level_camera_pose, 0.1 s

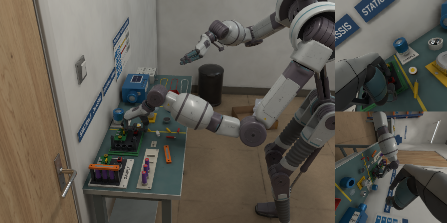R 76 733 1698, -85 53 3, -10 -10 -99, 12, tips 21 35 153, 23 81 154, 9 54 92. L -165 980 1404, 0 100 0, 99 0 -10, 14, tips 24 -34 133, 26 -83 135, 9 -54 92. Base. Camera 1807, 0 52 85, 100 1 0
R519683674415553503490490401012t500500500i500500500m500500500 L459745601500600500599500490014t500500500i500500500m500500500 B500500500

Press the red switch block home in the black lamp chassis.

R519684674415553503490490401012 L459745601500600500599500490009t500495500i500504500
